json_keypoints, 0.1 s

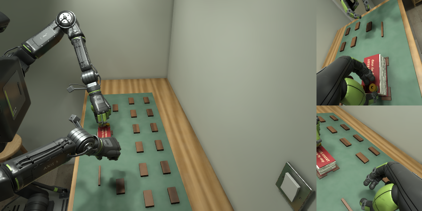R 440 -224 948, -15 31 -94, 90 43 0, 26, tips 15 26 124, 24 67 125, 6 68 125, -10 40 66, -21 39 59. L 409 43 906, 0 1 -100, -44 90 1, 22, tips 15 -28 125, 24 -65 125, 6 -65 125, -10 -40 66, -21 -39 59. Base. Camera 482 -882 1587, 19 82 -53, 98 -19 6
{"right": {"points": [457.6, -260.9, 1060.8, 418.8, -233.7, 948.1, 460.5, -213.9, 948.0], "thumb": [14.9, 26.2, 124.1], "index": [24.0, 67.2, 125.3], "middle": [6.1, 67.7, 125.2], "ring": [-9.8, 40.4, 66.0], "little": [-21.4, 39.3, 59.3]}, "left": {"points": [409.1, 42.1, 1026.2, 399.6, 61.8, 906.4, 418.2, 24.2, 906.1], "thumb": [14.9, -28.3, 124.7], "index": [23.6, -65.3, 125.1], "middle": [6.3, -65.3, 125.2], "ring": [-9.8, -40.0, 65.9], "little": [-21.5, -38.9, 59.3]}, "base": [0.0, 0.0, 0.000]}

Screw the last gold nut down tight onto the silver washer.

{"right": {"points": [457.8, -259.9, 1061.4, 418.9, -232.9, 948.8, 461.0, -212.9, 948.6], "thumb": [15.0, 26.9, 124.8], "index": [24.0, 67.1, 125.3], "middle": [6.1, 68.2, 125.2], "ring": [-9.8, 40.4, 66.1], "little": [-21.4, 39.5, 59.3]}, "left": {"points": [409.6, 42.9, 1025.7, 397.3, 61.0, 905.9, 420.2, 25.8, 905.6], "thumb": [15.0, -28.4, 124.7], "index": [23.6, -65.7, 125.1], "middle": [6.4, -65.6, 125.2], "ring": [-9.8, -39.9, 65.9], "little": [-21.2, -38.9, 59.2]}, "base": [0.0, -0.1, 0.000]}
